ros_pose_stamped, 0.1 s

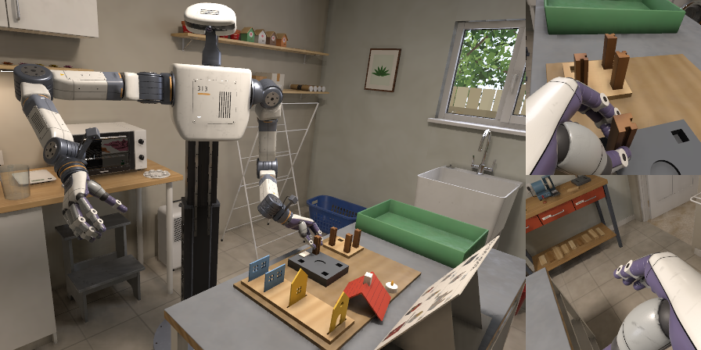R 599 -332 1170, 29 71 -64, 93 -37 0, 96, tips 15 -12 123, 21 106 124, 4 106 125, -13 107 122, -28 104 102. L 384 339 917, 62 31 -72, 42 -91 -3, 16, tips 16 -31 124, 23 -62 125, 6 -61 125, -10 -42 56, -22 -42 51. Base. Camera 1392 -275 1515, -89 34 -29, 34 94 7
right_pose: {position: {x: 0.5987, y: -0.3317, z: 1.1702}, orientation: {x: -0.751, y: -0.507, z: -0.350, w: 0.237}}
right_gripper: {position: 0.0960}
right_thumb: {thumb_x: 0.0150, thumb_y: -0.0120, thumb_z: 0.1231}
right_index: {index_x: 0.0211, index_y: 0.1057, index_z: 0.1242}
right_middle: {middle_x: 0.0040, middle_y: 0.1062, middle_z: 0.1253}
right_ring: {ring_x: -0.0125, ring_y: 0.1067, ring_z: 0.1216}
right_little: {little_x: -0.0281, little_y: 0.1044, little_z: 0.1022}
left_pose: {position: {x: 0.3842, y: 0.3387, z: 0.9174}, orientation: {x: -0.906, y: -0.196, z: -0.365, w: 0.093}}
left_gripper: {position: 0.0159}
left_thumb: {thumb_x: 0.0156, thumb_y: -0.0306, thumb_z: 0.1244}
left_index: {index_x: 0.0235, index_y: -0.0617, index_z: 0.1255}
left_middle: {middle_x: 0.0063, middle_y: -0.0614, middle_z: 0.1253}
left_ring: {ring_x: -0.0101, ring_y: -0.0421, ring_z: 0.0562}
left_little: {little_x: -0.0218, little_y: -0.0416, little_z: 0.0507}
base: {forward: 0.0000, left: 0.0000, turn_left: 0.000}

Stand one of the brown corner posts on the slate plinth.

right_pose: {position: {x: 0.5989, y: -0.3316, z: 1.1701}, orientation: {x: -0.751, y: -0.507, z: -0.349, w: 0.237}}
right_thumb: {thumb_x: 0.0149, thumb_y: -0.0119, thumb_z: 0.1231}
right_index: {index_x: 0.0211, index_y: 0.1056, index_z: 0.1243}
right_middle: {middle_x: 0.0039, middle_y: 0.1062, middle_z: 0.1253}
right_ring: {ring_x: -0.0126, ring_y: 0.1067, ring_z: 0.1216}
left_pose: {position: {x: 0.3778, y: 0.3352, z: 0.9254}, orientation: {x: -0.906, y: -0.196, z: -0.364, w: 0.093}}
left_gripper: {position: 0.0184}
left_thumb: {thumb_x: 0.0156, thumb_y: -0.0286, thumb_z: 0.1244}
left_index: {index_x: 0.0235, index_y: -0.0637, index_z: 0.1255}
left_middle: {middle_x: 0.0063, middle_y: -0.0634, middle_z: 0.1253}
left_ring: {ring_x: -0.0102, ring_y: -0.0423, ring_z: 0.0560}
left_little: {little_x: -0.0214, little_y: -0.0416, little_z: 0.0507}
base: {forward: 0.0000, left: -0.0001, turn_left: 0.000}
